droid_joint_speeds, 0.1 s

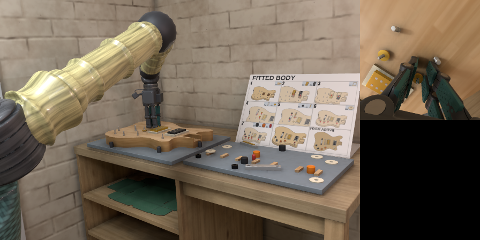R joints 115 7 51 64 -50 -72 -58, 913 38 960, -1 0 -100, 98 18 -1, 19. Torso joints 571. Camera -277 -815 1257, 84 51 -20, 50 -86 -6

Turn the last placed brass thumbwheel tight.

[0.10, -0.17, -0.38, -0.15, 0.45, 0.10, 1.85, 0.86, 0.001]
